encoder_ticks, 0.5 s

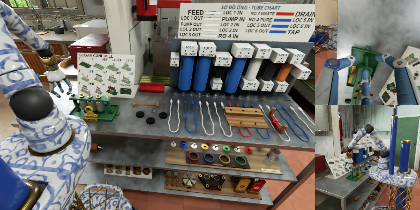R joints -55 31 -32 115 23 41 23, 425 192 142, 1 -1 -100, 96 -26 1, 44, tips 0 -31 147, 27 15 147, -27 7 145. Torso joints 582. Base. Camera -315 -447 649, 80 9 -59, 11 -99 0
1427,2397,1683,3356,2312,2512,2315,44,0,-31,147,27,15,147,-27,7,145,582,0,0,2048

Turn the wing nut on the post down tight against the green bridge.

1467,2400,1673,3352,2323,2514,2257,45,0,-32,147,27,16,147,-25,17,146,581,0,0,2048
